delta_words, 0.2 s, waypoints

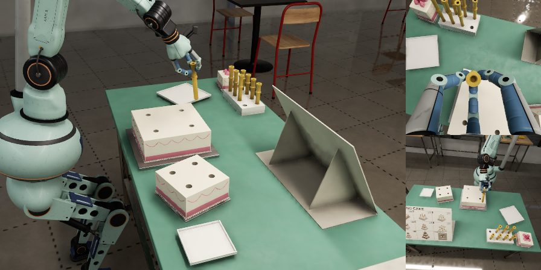R -32 520 1406, 45 84 31, 14 27 -95, 14, tips 0 -16 146, 14 8 146, -11 6 145. Base. Camera 779, 1 50 87, 100 -1 0

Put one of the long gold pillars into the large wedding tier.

R left 46 down 12 near 31 tipnear 1 cw 3 tipleft 2 close 14t500508496i490490493m506496497
